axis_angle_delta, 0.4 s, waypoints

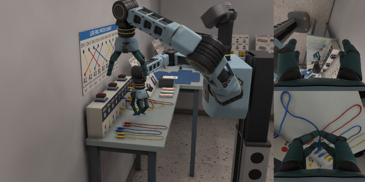R 440 -166 75, -1 -1 -100, -71 71 0, 0, tips 19 -7 129, 19 6 129, -19 11 130, -19 -11 130. L 439 274 404, 2 -20 -98, 100 8 0, 112, tips 19 66 131, 19 -66 131, -19 -66 131, -19 66 131. Base. Camera 289 1290 638, 11 -95 -29, -99 -11 -1

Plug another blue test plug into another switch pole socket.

right position: 3.5 2.3 -1.7; rotation: 0.00 0.00 -1.00 34.8; thumb: 0.0 1.7 -1.0; index: 0.0 -2.5 -1.6; middle: 0.0 -2.8 -1.7; ring: 0.0 2.8 -1.7
left position: 0.0 -0.1 0.0; rotation: -0.14 -0.08 -0.99 0.6
base: 0.0 0.0 0.0
